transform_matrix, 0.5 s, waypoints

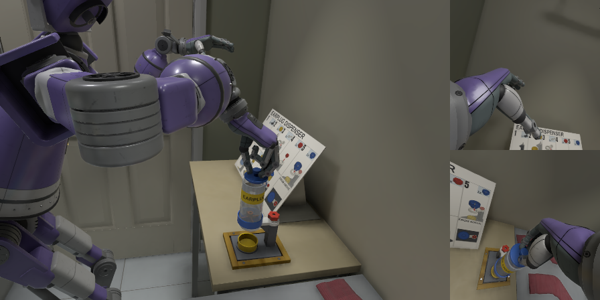R 434 -355 242, 1 0 -100, 75 -66 0, 12, tips 15 33 124, 24 60 125, 6 60 125, -11 44 55. L 563 139 452, 37 -83 -42, -85 -11 -52, 96, tips 15 12 123, 21 -106 124, 4 -106 125, -13 -107 122. Base. Camera 102 -815 532, 43 81 -40, 89 -45 6
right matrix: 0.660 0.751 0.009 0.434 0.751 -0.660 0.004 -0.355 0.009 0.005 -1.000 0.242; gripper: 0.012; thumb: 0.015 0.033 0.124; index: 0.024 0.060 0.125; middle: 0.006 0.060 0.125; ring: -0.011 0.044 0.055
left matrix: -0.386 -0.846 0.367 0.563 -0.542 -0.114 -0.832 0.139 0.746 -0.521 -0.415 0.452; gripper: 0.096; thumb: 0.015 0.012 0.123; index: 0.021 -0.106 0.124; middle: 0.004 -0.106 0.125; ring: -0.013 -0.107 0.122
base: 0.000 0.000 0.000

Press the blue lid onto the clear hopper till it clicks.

right matrix: 0.660 0.751 -0.009 0.432 0.751 -0.660 0.008 -0.352 0.000 -0.012 -1.000 0.236; gripper: 0.000; thumb: 0.016 0.046 0.120; index: 0.023 0.053 0.123; middle: 0.006 0.054 0.123
left matrix: -0.388 -0.845 0.368 0.563 -0.542 -0.114 -0.833 0.139 0.745 -0.523 -0.414 0.452
